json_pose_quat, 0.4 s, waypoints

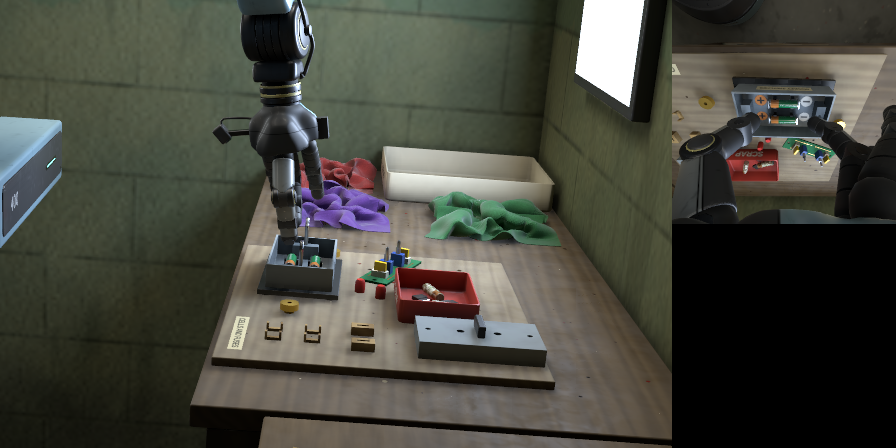R 490 343 902, 14 -1 -99, 11 99 1, 65, tips 0 -45 176, 30 124 157, 0 43 178, -30 125 157. Camera 444 -1261 1326, 7 96 -26, 100 -5 7
{"arm": {"position": [0.490, 0.343, 0.902], "rotation": [0.072, 0.055, 0.996, -0.001], "gripper": 0.065, "thumb": [0.000, -0.045, 0.176], "index": [0.030, 0.124, 0.157], "middle": [0.000, 0.043, 0.178], "ring": [-0.030, 0.125, 0.157]}}

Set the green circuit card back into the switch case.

{"arm": {"position": [0.491, 0.343, 0.917], "rotation": [0.071, 0.055, 0.996, -0.001], "middle": [0.000, 0.043, 0.177], "ring": [-0.030, 0.124, 0.158]}}
